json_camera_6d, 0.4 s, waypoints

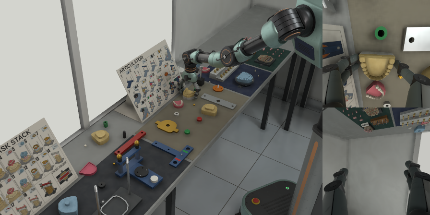R 746 -426 2076, -45 -31 84, -87 38 -32, 126, tips 0 -75 146, 12 74 147, -12 74 147. L 154 -79 2124, -1 81 59, 78 38 -50, 79, tips 0 49 145, 12 -48 147, -12 -48 147. Base. Camera 2019, 0 -81 -59
{"right": {"position": [0.746, -0.426, 2.076], "rotation": [0.222, 0.869, 0.442, -0.866, 0.384, -0.320], "gripper": 0.126, "thumb": [0.000, -0.075, 0.146], "index": [0.012, 0.074, 0.147], "middle": [-0.012, 0.074, 0.147]}, "left": {"position": [0.154, -0.079, 2.124], "rotation": [0.625, -0.458, 0.631, 0.780, 0.376, -0.500], "gripper": 0.079, "thumb": [0.000, 0.049, 0.145], "index": [0.012, -0.048, 0.147], "middle": [-0.012, -0.048, 0.147]}, "base": [0.000, 0.000, 0.000]}

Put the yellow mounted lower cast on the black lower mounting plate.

{"right": {"position": [0.746, -0.426, 2.075], "rotation": [0.223, 0.869, 0.442, -0.866, 0.384, -0.320], "gripper": 0.126, "thumb": [0.000, -0.075, 0.146], "index": [0.012, 0.074, 0.147], "middle": [-0.012, 0.074, 0.147]}, "left": {"position": [0.154, -0.079, 2.125], "rotation": [0.625, -0.459, 0.632, 0.780, 0.377, -0.499], "gripper": 0.070, "thumb": [0.000, 0.043, 0.145], "index": [0.012, -0.043, 0.147], "middle": [-0.012, -0.044, 0.147]}, "base": [0.000, 0.000, 0.000]}
